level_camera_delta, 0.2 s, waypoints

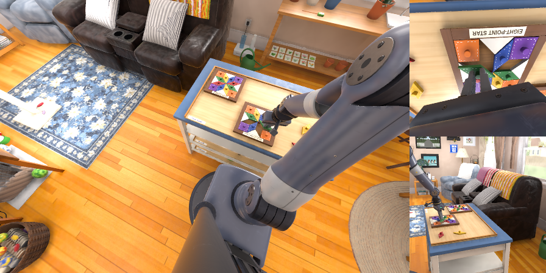R 329 629 346, 4 98 20, -99 1 17, 13. Base. Head 25 66. Camera 693, 0 91 41, 100 0 0

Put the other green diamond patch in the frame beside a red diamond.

R501507499500502500488 B500500500 E500499
